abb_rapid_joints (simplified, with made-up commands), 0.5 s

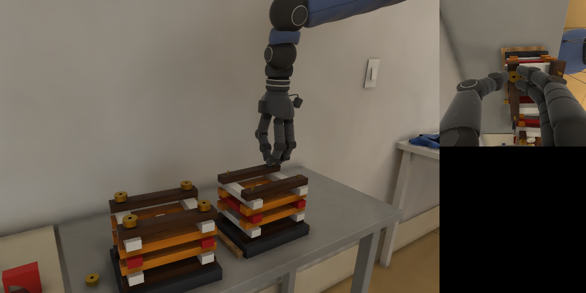R joints 120 49 -123 118 -72 12 -2, 673 -306 179, 1 0 -100, -92 38 -1, 12, tips 0 -19 176, 15 16 177, -15 16 178. Torso joints 630. Base. Camera 261 379 456, 63 -72 -31, -75 -66 2
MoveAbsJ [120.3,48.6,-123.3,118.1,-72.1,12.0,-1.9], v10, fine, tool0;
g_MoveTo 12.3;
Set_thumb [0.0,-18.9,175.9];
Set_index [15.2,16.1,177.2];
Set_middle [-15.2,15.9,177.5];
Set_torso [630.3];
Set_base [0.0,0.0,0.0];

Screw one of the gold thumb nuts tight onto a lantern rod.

MoveAbsJ [118.3,49.6,-120.3,118.1,-74.4,11.7,52.2], v30, fine, tool0;
g_MoveTo 0.0;
Set_thumb [0.0,-8.7,171.9];
Set_index [15.2,9.8,174.6];
Set_middle [-15.2,9.0,174.5];
